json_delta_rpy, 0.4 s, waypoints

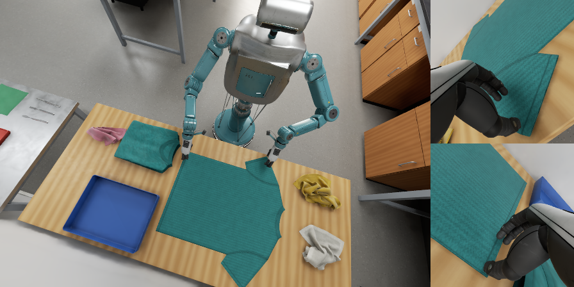R 617 -261 855, 0 0 -100, 100 0 0, 43, tips 15 18 124, 21 75 125, 4 76 125. L 495 236 854, 0 0 -100, -100 0 0, 43, tips 15 -18 124, 21 -76 125, 4 -76 125. Base. Camera 906 -73 1887, -37 -4 -93, -29 95 7

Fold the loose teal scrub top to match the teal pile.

{"right": {"position": {"x": 2.6, "y": -0.5, "z": -38.1}, "thumb": {"thumb_x": -0.7, "thumb_y": 0.2, "thumb_z": -0.1}, "index": {"index_x": 0.0, "index_y": 0.1, "index_z": 0.0}, "middle": {"middle_x": 0.0, "middle_y": -0.4, "middle_z": -0.1}}, "left": {"position": {"x": -5.6, "y": 1.8, "z": -37.7}, "thumb": {"thumb_x": 0.1, "thumb_y": 0.4, "thumb_z": 0.1}, "index": {"index_x": 0.0, "index_y": 0.3, "index_z": 0.1}, "middle": {"middle_x": 0.0, "middle_y": -0.2, "middle_z": 0.1}}}
